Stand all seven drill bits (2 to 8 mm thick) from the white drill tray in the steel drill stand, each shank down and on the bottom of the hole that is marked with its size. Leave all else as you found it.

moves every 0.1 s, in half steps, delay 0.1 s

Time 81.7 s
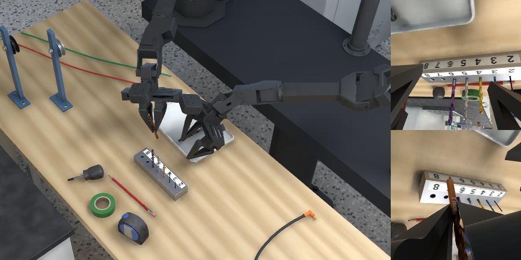C551 R482825513502586450598489485006 L502830506438576480524494403063

R481494445473498529500 L497488458510508482500
R486500454480498520500 L495482478508506491500
R493500462 L494480495
R496494473
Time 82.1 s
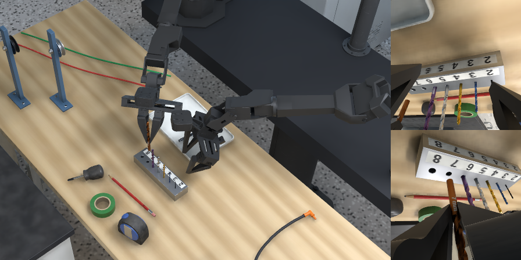C551 R479827505490578439599502486006 L502832497449585487517495402066

R498484480
R500478487
R501476490493500502500
R501474490
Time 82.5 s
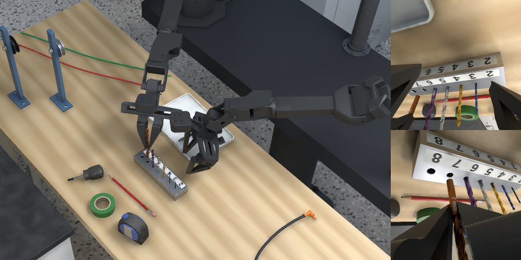C551 R479829503488578438599504486006 L502832498450586489517496401066

hold
R502476491
R501480490494502500500
R501486490494504498500
R500490487495504496500
R500490487495504496500
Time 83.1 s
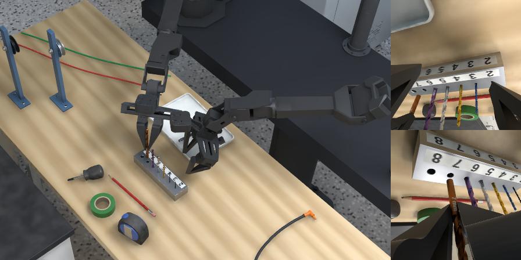C551 R479830502488578438599503485006 L502832498450586489517496401066

R500488487
R499486489
R499484489
R499484486
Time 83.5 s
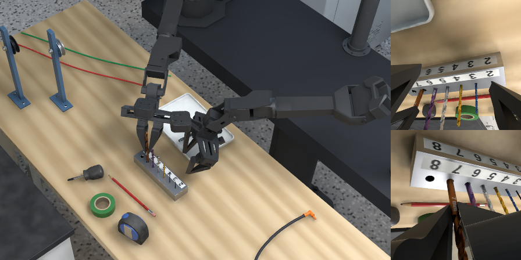C551 R479832502488578439599502484006 L502832498450586489517496401066

hold
R499486489
R498486490
R498484490
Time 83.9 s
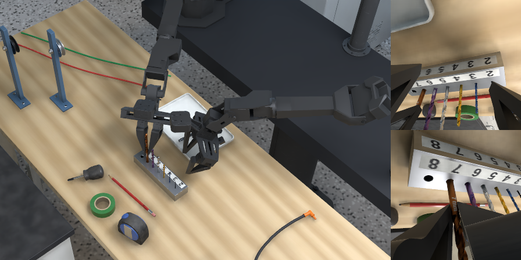C551 R478833501488578439599502484006 L502832498450586489517496401066

hold
hold
R499478492495498503500
R501478493498494506500
R501486493500494506500
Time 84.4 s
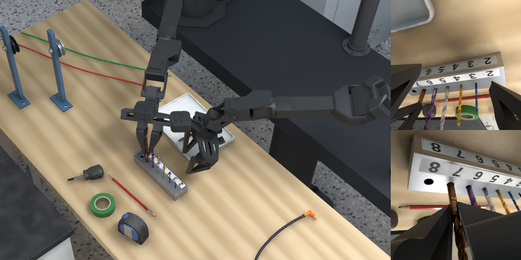C551 R478834501488578439599502484006 L502832498450586489517496401066

R501496493502496504500
R501506493504498501500
R501514493506498500500
R502508494
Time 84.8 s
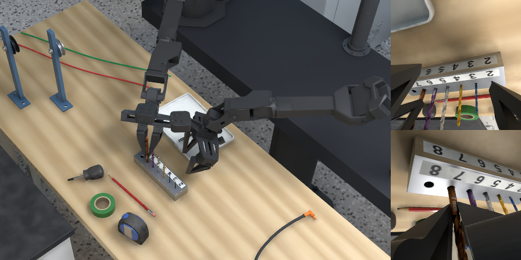C551 R479836501489580441599504486006 L502832498450586489517496401066

R501496496500500500500
R501492496
hold
R501492496499500502512
hold
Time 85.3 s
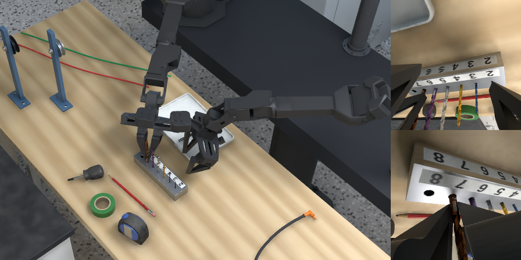C551 R479837501489581443599504487006 L502832498450586489517496401066

hold
hold
R501474496494500500500 L495476503500498506495
R504446508490500499500 L503460518502494507500
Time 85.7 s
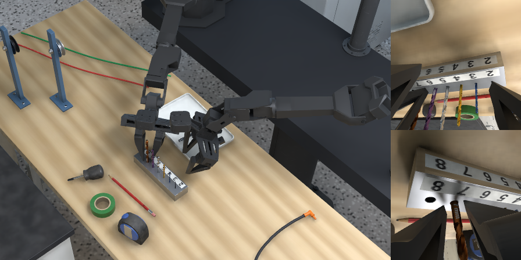C551 R478839501489582444599505487018 L502832498450586489517496401066

R504416527486498501505 L512446539505488507490
R492400556 L525442569507480504500
R476388571486500501503 L535440598512474502489
R464400570 L541456619513468498500
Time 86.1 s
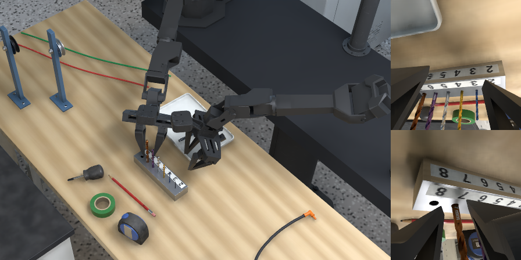C551 R480835507490581443599504488026 L505832503453587487526499404041

R464420558 L545478630514466493489
R475438536 L545482630512462492500
L540482626514462493492
L539494617512464492500
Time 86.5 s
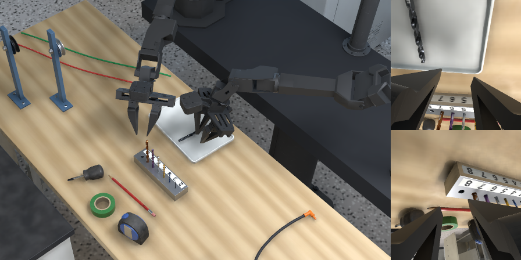C551 R474830516489581442599504487026 L513832523462591484546505412022

L533500604512468495500
L516510577510478498500
L500514547
L490508521
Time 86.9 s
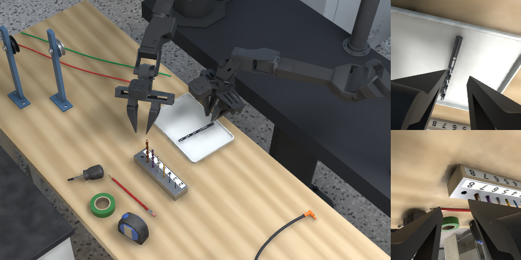C551 R474830517489581442599503487026 L519835539469594484561507421022

hold
L492486501502498504500
hold
L492480501
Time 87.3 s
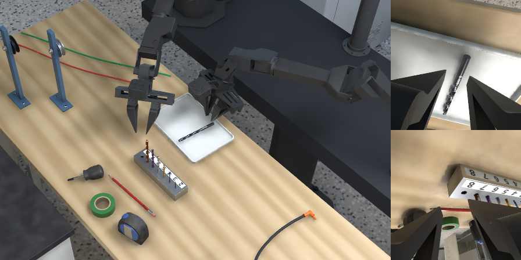C551 R474830517489581442599503487026 L519838540470594484562506422022

L494476498504502508500
L495476496504504508497
L498494493502506507500
L497498495502504504500
L494494495
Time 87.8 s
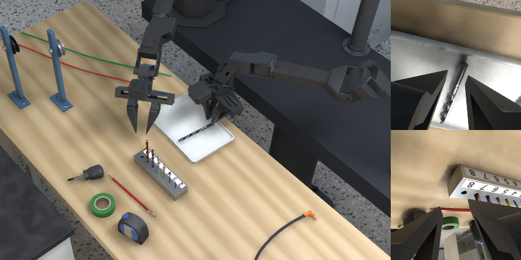C551 R474830517489581442599503487026 L519843540470594484560506420019

L493488496500500506500
hold
hold
L494482498
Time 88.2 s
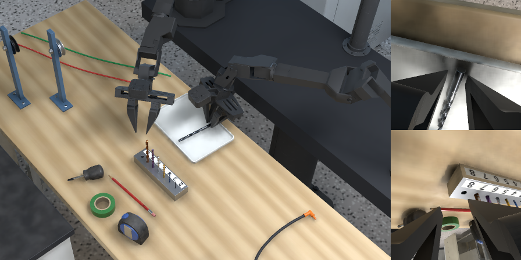C551 R474830517489581442599503487026 L519844539470594484560506420019

hold
L496482499502500504481
hold
hold
hold
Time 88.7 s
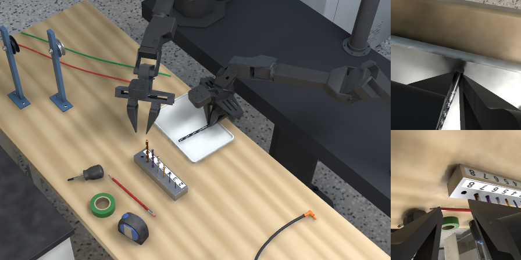C551 R474830517490581442599503487026 L519844539470594484560506420007

R501452496492500501500 L496474499
R505464497495500496500 L493438499502500510500
R510474501502500488500 L487402500500500516500
R517474504508500481500 L475388495491500526500
R522472508512502473500 L461390490485502537500
R525476514517504467500 L449424488478504542500
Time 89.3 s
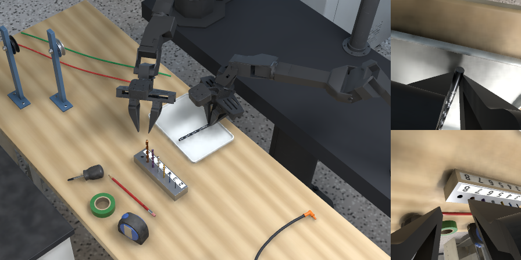C551 R476829518494583445599499487026 L519841538468593482560505420007

R530478517518504463500 L445458487472506542500
R534476519520504462500 L445470485471506541500
R536478520520502462500 L443474483469506542500
R537476518520502462500 L443480483469506539500
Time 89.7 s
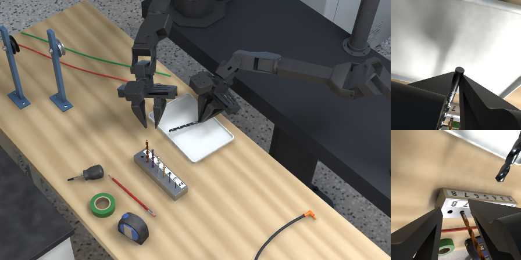C551 R481829521509589455597482484026 L511835536450582470558506419007

R535478517520502462500 L443476483468506541500
R534476516520502462500 L444470486471506541500
R533476517520502464500 L447462489473506540500
R531474519520502464500 L456462494477506533500
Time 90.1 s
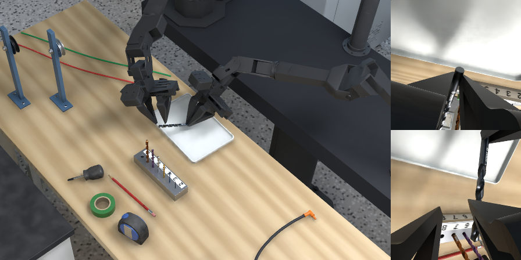C551 R488828526531590469590462478026 L502834532433561458555504417007

R531474519517502467500 L464466499482506527500
R525476514512500473500 L476468503
R518478507507500480500
R510480501503500487500 L489470507498504509500
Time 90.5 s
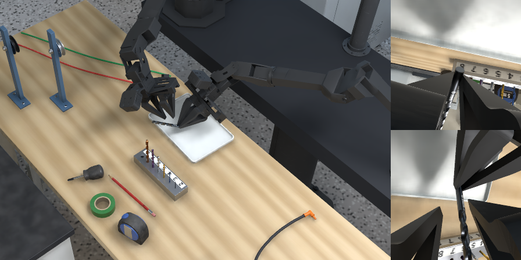C551 R493828529546586479582450472026 L497833531426550455553502415007

hold
hold
hold
R500488487
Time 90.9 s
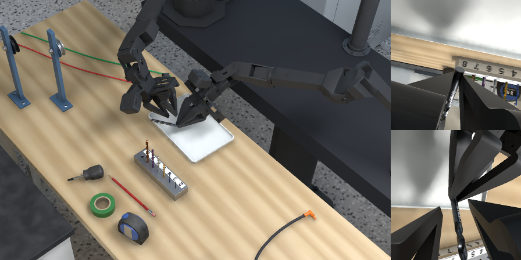C551 R494827530549585481580447471026 L497833531425548455553502415007

R504494480494500500497
R505498475
R506500471
R506498471
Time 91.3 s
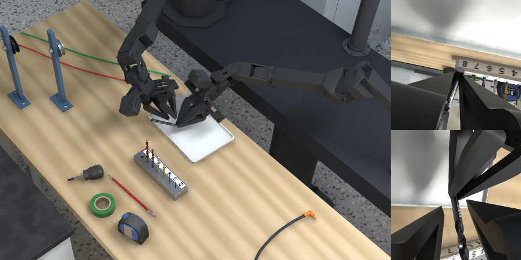C551 R494829528549585481580447471023 L497833531425548455553502415007

R506498474
R504494480
hold
hold
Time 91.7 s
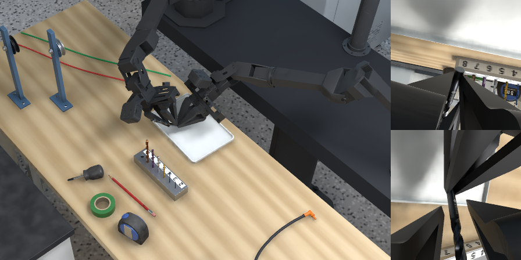C551 R495832525549585481580447471023 L497833531425548455553502415007

hold
R502480494494500500477
hold
hold
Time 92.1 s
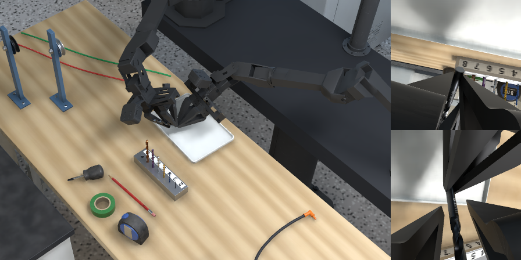C551 R494832525549585481580447471008 L497833531425548455553502415007

hold
L495476506500500506513
hold
hold
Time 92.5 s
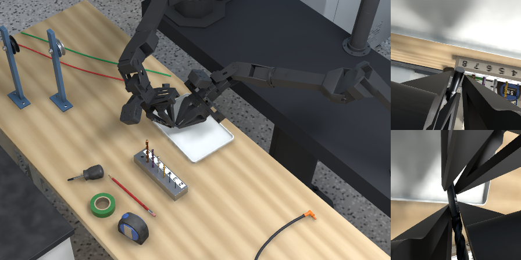C551 R494832525549585481580447471007 L497833531425548455553502415020

hold
R502480494 L498470506
R491474489493500505500 L506446508502504507500
R479466482489500509500 L519420506503508505500
R470452474479500522500 L523406485504518498500
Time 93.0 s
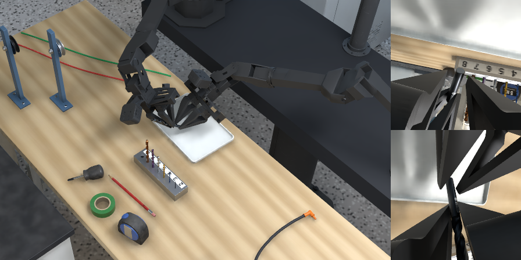C551 R494832524548585480580448471007 L498834531426549455552501415020

R466442469471500531500 L517396459504528493504
R465438465463500540500 L509414431503534484500
R469430463461500543500 L501432412503532481508
R471432463460500544500 L494438411501530483500
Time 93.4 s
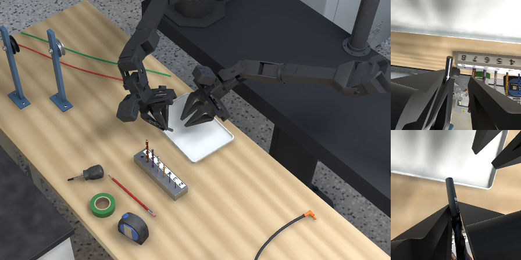C551 R488830520535589471588458476007 L501827526425556467537495407031

R470438464462500544500 L487440426503530487513
R469440466462500544500 L482462440503530484500
R466438466462500544500 L481484445503528481514
R466436466460500544500 L476486445504524483500
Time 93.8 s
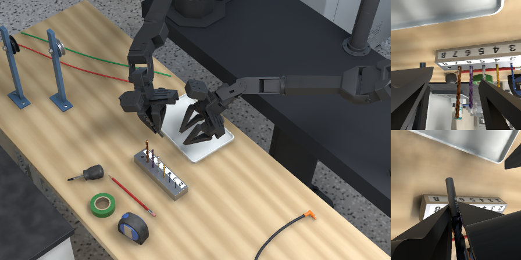C551 R483829515514589457595476481007 L500827513429567478518487402057

R467436464460500544500 L473488445504522483508
R469438466462500541500 L476492454504518485500
R472444465466500537500 L480484465503514490500
R479464463474500528500 L484480481504508495500
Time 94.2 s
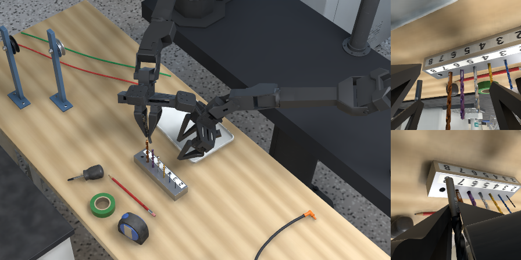C551 R478827510494582444599495483007 L497829504436575487503486401066

R484484463482500519500 L490478494
R491492471
R495498478
hold
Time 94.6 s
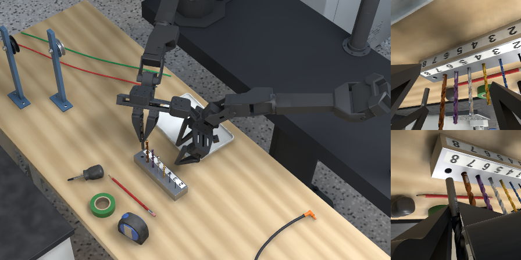C551 R475829507487578438599504484007 L496829503438578489500487401066

hold
R499474489
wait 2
R499480492494502500500
R498486490496502499500
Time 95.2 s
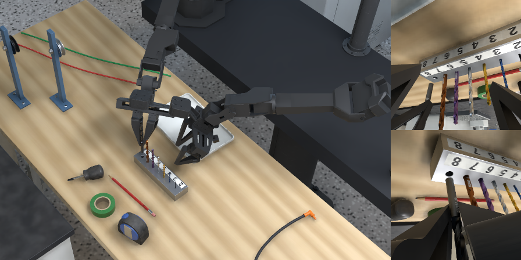C551 R475830506487578438599504484007 L496829503438578489500487401066

R499492489494502498500
R499492489496502499500
R498490487
R498488487496502499500
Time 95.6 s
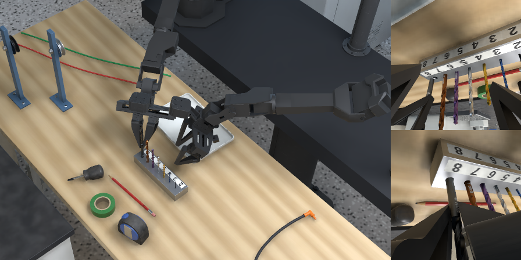C551 R475832506487578439598503482007 L496829503438578489500487401066

R499484486
R498484487
R499486489
hold
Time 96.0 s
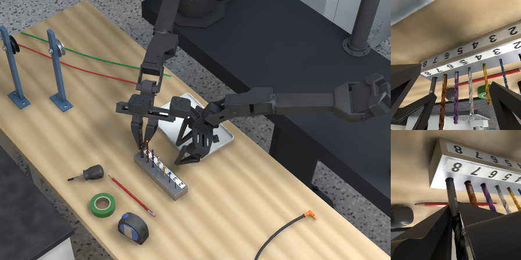C551 R475833505487578439598502482007 L496829503438578489500487401066

R499486492
R499486492
hold
hold
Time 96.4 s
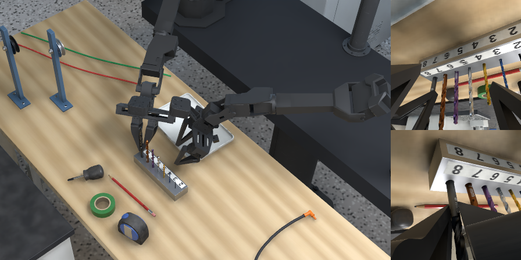C551 R475834505487578439598502482007 L496829503438578489500487401066

hold
R499480492496498502500
R501480493499496504500
R501488493502496504500
R502498494503496503500
R501508496504498501500
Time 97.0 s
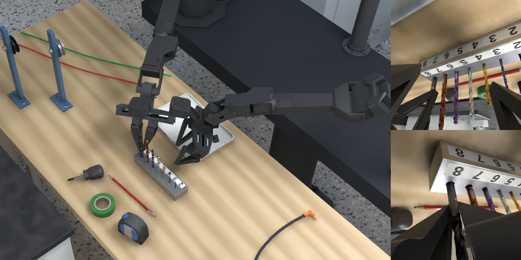C551 R475834505487579440599504483007 L496829503438578489500487401066

R501512496504500501500
R500508497503500500500
hold
hold
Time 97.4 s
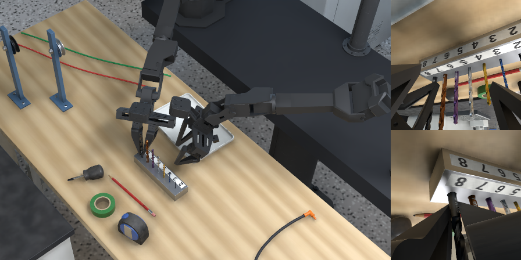C551 R475838504487581443599504484007 L496829503438578489500487401066

R500492497500500500512
hold
hold
hold
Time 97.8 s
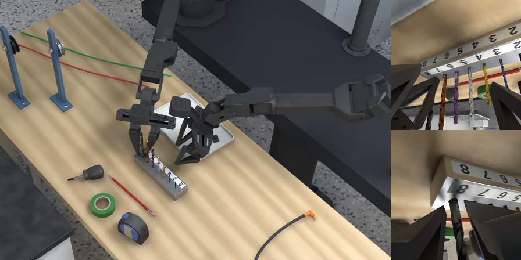C551 R475839505487582444599504484019 L496829503438578489500487401066

R500474494494500500500 L494472500
R502448507490500502500 L503450497501502508500
R502420525485498503512 L515426495502500510500
R501398551 L529410491
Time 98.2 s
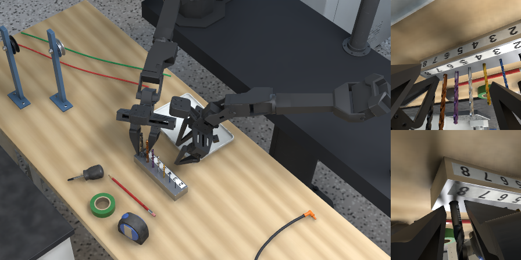C551 R475839505487582444599504484019 L496829503438578490500487401066

R496382570486500501514 L540392487
R491380582 L537400487
R487390586490502499506 L530418489501500511500
R491406576492502501500 L518432491
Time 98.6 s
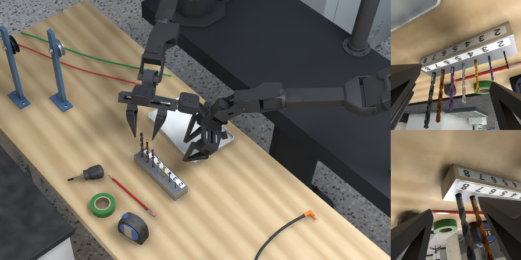C551 R476829518488581442599504485050 L503822501438578490500487401066

R495420559 L510442495
R499438536
R500450518493500502500
hold
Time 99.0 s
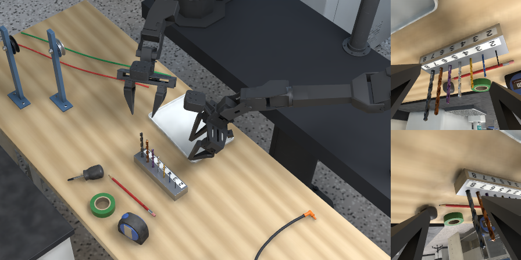C551 R475823527488581442599504484050 L505821501438578490500487401066

hold
hold
hold
hold
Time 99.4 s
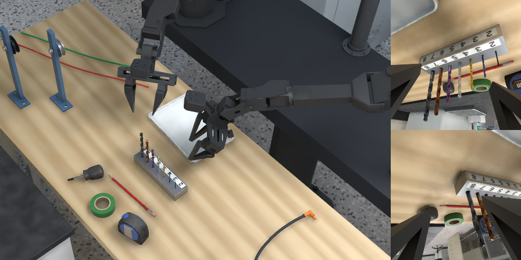C551 R475823527488581443599504484050 L505821501438578490500487401066

hold
hold
hold
hold
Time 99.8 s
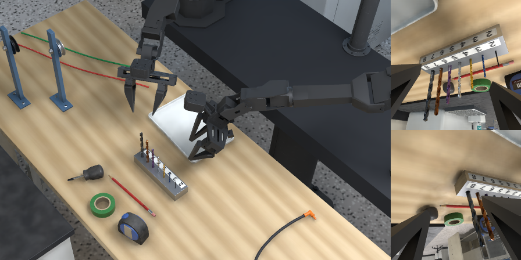C551 R475823527488581443599504484050 L505821501438578490500487401066

hold
hold
hold
hold
hold
hold
hold
hold
hold
hold
hold
hold
hold
hold
hold
hold
L497448497
done
